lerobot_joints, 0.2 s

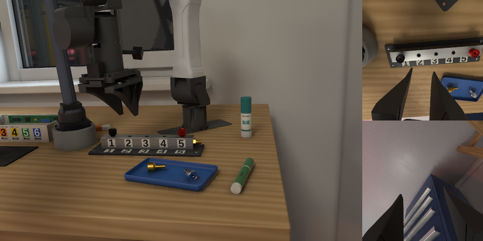R joints 1 23 76 79 89 -3, 397 -294 121, 2 2 -100, -6 100 2, 75. L joints 68 -2 112 70 91 13, 133 96 95, 1 2 -100, 82 58 2, 36. Camera 844 -134 259, -86 43 -25, 46 89 -6
{"right_j1.pos": 0.8, "right_j2.pos": 23.4, "right_j3.pos": 76.1, "right_j4.pos": 79.3, "right_j5.pos": 89.0, "right_j6.pos": -2.5, "right_grip.pos": 100, "left_j1.pos": 68.2, "left_j2.pos": -1.6, "left_j3.pos": 112.3, "left_j4.pos": 70.2, "left_j5.pos": 90.8, "left_j6.pos": 13.4, "left_grip.pos": 48}

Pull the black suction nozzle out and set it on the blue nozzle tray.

{"right_j1.pos": 0.8, "right_j2.pos": 23.4, "right_j3.pos": 76.1, "right_j4.pos": 79.3, "right_j5.pos": 89.0, "right_j6.pos": -2.5, "right_grip.pos": 100, "left_j1.pos": 74.8, "left_j2.pos": 1.2, "left_j3.pos": 112.3, "left_j4.pos": 68.4, "left_j5.pos": 91.0, "left_j6.pos": 15.8, "left_grip.pos": 48}
